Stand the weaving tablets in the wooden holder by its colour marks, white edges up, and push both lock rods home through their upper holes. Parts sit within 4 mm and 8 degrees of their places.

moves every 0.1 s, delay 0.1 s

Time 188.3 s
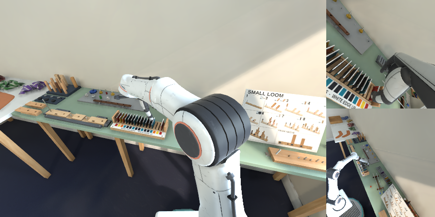C538 R489634408526596495524498597051t521516677i521616678m509562605r486557594l469556584e521545290

R552498517501499504500
R552498517502499504500
R552499517502500504500
R551499517502500504500
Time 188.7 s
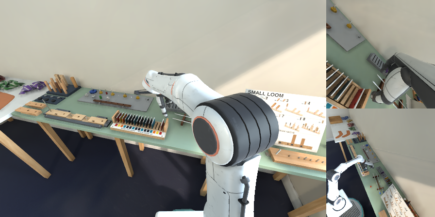C538 R511634416520598497523499597051t521516677i521616678m509562605r486557594l469556584e529543290

R551499517502499504500
R551499517502499504500
R551499517502500504500
R552499518501500504500
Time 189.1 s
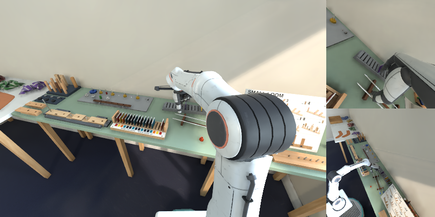C538 R533634424514599498522499598051t521516677i521616678m509562605r486557594l469556584e534544292

R551498518501500503500
R551498518502500503500
R550499517502500504500
R551499517502499504500
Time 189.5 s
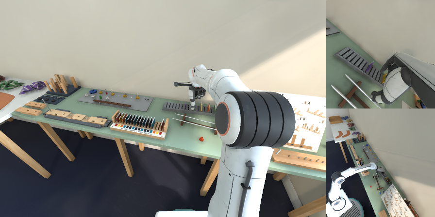C538 R558634433507600499522499598051t521516677i521616678m509562605r486557594l469556584e541547299

R550499517502499504500
R550499517502500504500
R543504514502500503500
R534510511502500502500
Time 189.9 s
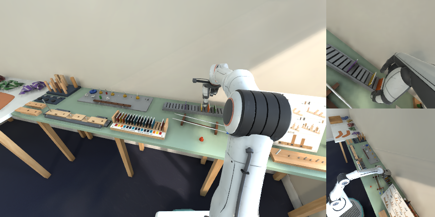C538 R576634440501600500521499598051t521516677i521616678m509562605r486557594l469556584e550552307

R520516507
R509517503
R502511500
hold
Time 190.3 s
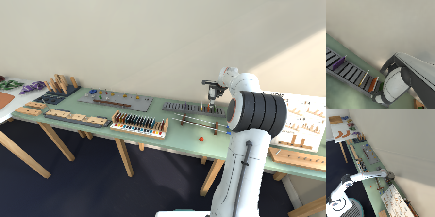C538 R584641442500600501520499598051t521516677i521616678m509562605r486557594l469556584e553555311

hold
hold
hold
hold
R499499499
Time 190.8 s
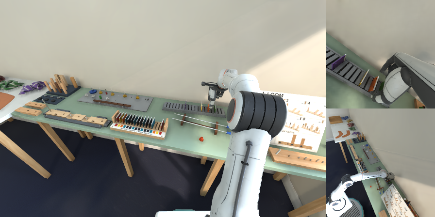C538 R584642442500600502521498598051t521516677i521616678m509562605r486557594l469556584e552555311

hold
R499499499
hold
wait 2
R501503499500500501500t500505500i500495500
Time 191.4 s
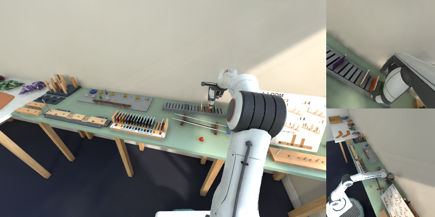C538 R584642442500600502521498598051t521516677i521616678m509562605r486557594l469556584e552555311

R502506499
R502509499t500505500i500495500
R500509499t500504500i500495500
R500509499t500504500i500494500
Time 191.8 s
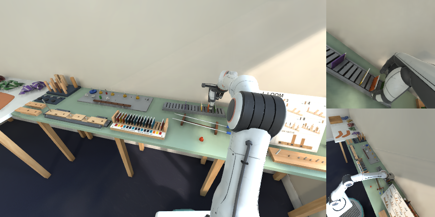C538 R584645442499600502521499598043t521522677i521610678m509562605r486557594l469556584e553556312

R500507499t500504500i500494500
Rt500504500i500494500
R499498499t500505500i500494500
R500487499t500501500i500498500
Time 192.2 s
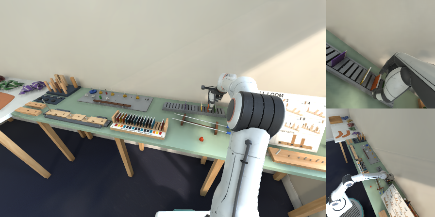C538 R584647442499600502521499598036t521526677i521604679m509562605r486557594l469556584e553556312

R500475499t500504499i500495499m500500499r499501498l501500499
R500464499t501505499i501494499m500500495r500500496l501501496
R498460498t501507499i501493499r500500496
R492465495m500500495r500500496l501501496
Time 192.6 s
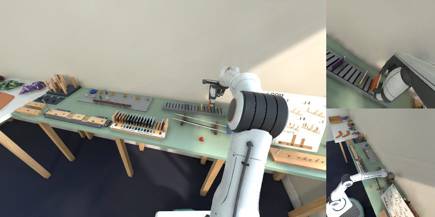C538 R584634442499600502521498598035t521526677i522603678m509562601r486557590l470556581e552554309

R483473492i500494499m500500496r500500496l500501497
R470486487500500499500m500500496r500500496l500501497
R459494481m500500496r500501497l500501497
R452498478499501499500
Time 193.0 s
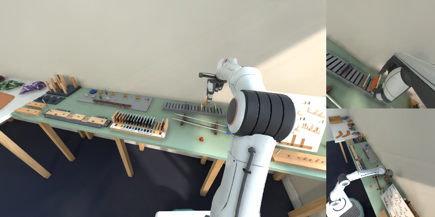C538 R572627437500600502521498598035t522526677i521603678m509562596r486557586l470558577e547549302

R451498478499501499500m500501498r499502498
R451499478499501499500
R452499478
R451499478499500499500
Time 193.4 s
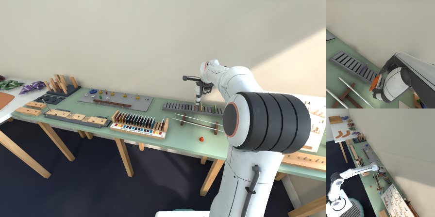C538 R551626428502600502523497597036t522526677i521603678m509563594r486559584l469558576e539544291

R451499478
R452499478499500500500
R452499478499501500500
R452499478
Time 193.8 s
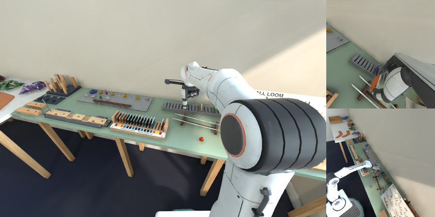C538 R529626419503600502523497597036t522526677i521603678m509563594r486559584l469558576e535541283

R451499478499500499500
R452498478
R452499479498501500500
R451498478
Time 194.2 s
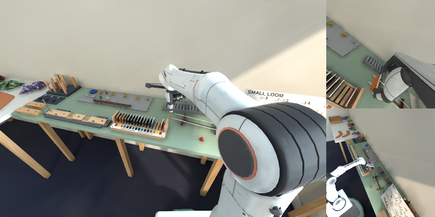C538 R508626410505600501524497597036t522526677i521603678m509563594r486559584l469558576e532540278

R453500479499500500500
R461504482
R470510486499500500500t499506499r500501499
R483521492
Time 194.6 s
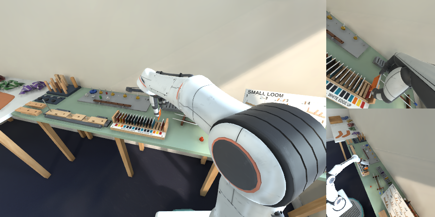C538 R490628402506600501525497597036t521526677i521603678m509563594r486559584l469558576e529540278

R493529497
R499530499
R501523499
R501512499
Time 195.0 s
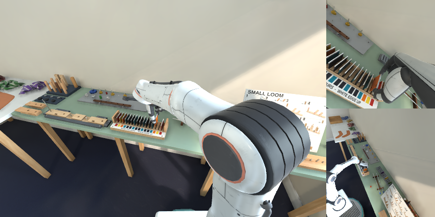C538 R488640401506600500525498597036t520526676i521603678m509563594r486559584l469558576e527541281

hold
hold
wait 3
R502499500
hold
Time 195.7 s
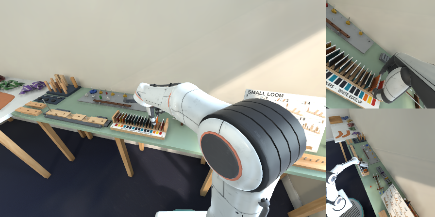C538 R488641401506600500525498597036t520526676i521603678m509563594r486559584l469558576e527541281

R502499499
hold
hold
hold
R501502500501500501500
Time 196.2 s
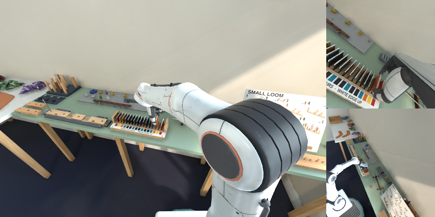C538 R488641401505600501525498597036t520526676i521603678m509563594r486559584l469558576e527541281

R500505501501501502500
R500508500501501502500
R501510499
R501511499
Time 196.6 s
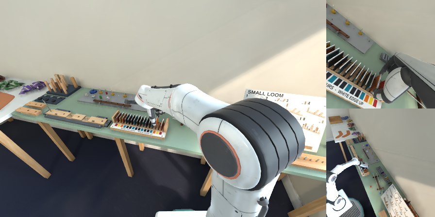C538 R488645401504600501526498597036t520526676i521603678m509563594r486559584l469558576e527541282

R501509500
R501505499
hold
hold
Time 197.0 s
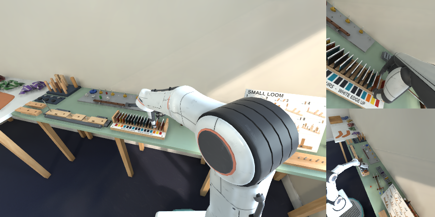C538 R488647401503600502526498597036t520526676i521603678m509563594r486559584l469558576e526542283

Rt501506500
Rt501505500i501495500
Rt500502500i500498500
Rt500499500i500501500
Ri500501500
Rt500498500i500502500
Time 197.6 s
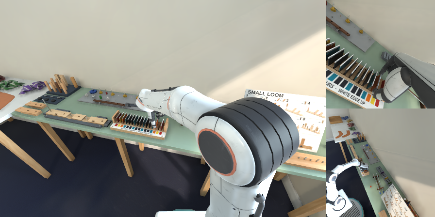C538 R488647401503600502526498597038t521525677i521605678m509563594r486559584l469558576e526542282

Rt500497500i500502500
Rt500494500i500507500m500500502r500499502l500499501
Rt500491500i500511500m500499506r500499503l500499502
Rt500494500m500499508r500501505l500500504
